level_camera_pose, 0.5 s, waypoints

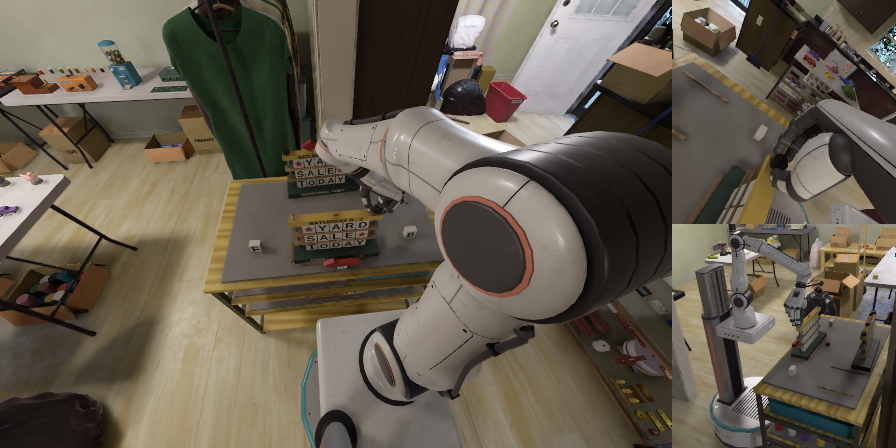R 135 545 480, 0 100 1, 99 0 12, 22, tips 22 45 176, 33 88 178, 9 88 177, -14 61 79, -31 59 72. Base. Head -6 53. Camera 798, 0 80 60, 100 0 0
R534636370500600501599500512022t500500500i500500500m500500500r500500500l500500500 B500500500 E500500

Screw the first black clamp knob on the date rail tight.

R534636370499600499562500422007t500514496i499491498m500492498r500500499l501500500
